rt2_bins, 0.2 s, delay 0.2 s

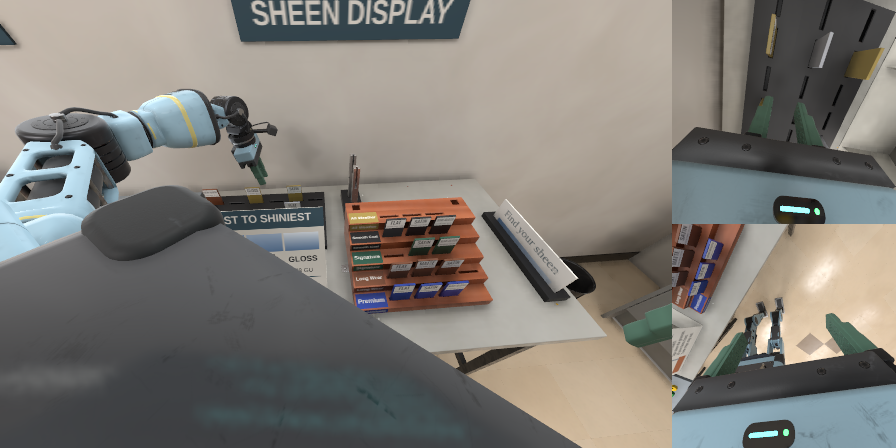R 317 -235 345, 0 0 -100, 1 -100 0, 110. L 457 576 158, 10 -14 -99, -79 -61 0, 31. Base. Head 33 47. Camera 84 44 588, 57 38 -73, 55 -83 0

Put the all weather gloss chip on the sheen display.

0 128 128 128 128 128 128 0 126 140 111 128 128 128 183 128 128 128 128 128
